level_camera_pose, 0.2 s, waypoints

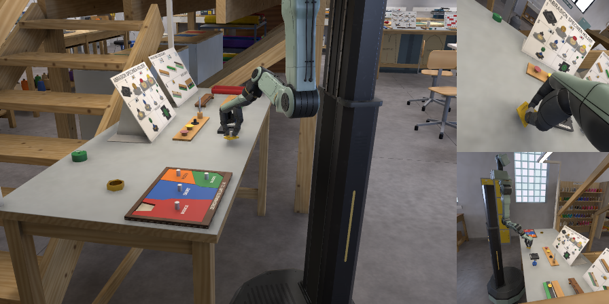R 13 535 1598, 0 100 0, -90 0 45, 2, tips 20 41 148, 22 68 150, 8 54 76, -13 52 67. Base. Camera 585, 0 36 93, 100 0 0
R503634650500600500410500545002t500500500i500500500m500500500r500500500 B500500500

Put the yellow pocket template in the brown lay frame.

R503633650500600500411500545000t501509497i502491496
